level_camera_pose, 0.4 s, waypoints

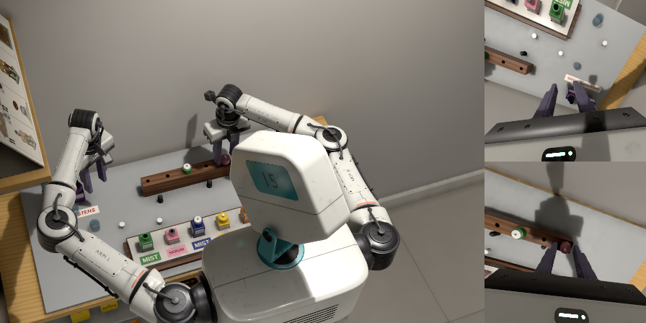R 57 1637 1235, 0 100 0, 86 0 51, 41. L -300 1569 1075, 0 100 0, -64 0 -77, 41. Base. Camera 1728, 5 80 60, 100 -7 0
R514909559500600500586500551041 L425892519500600500436500423041 B500500500

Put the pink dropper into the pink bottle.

R514912559500600500586500551017
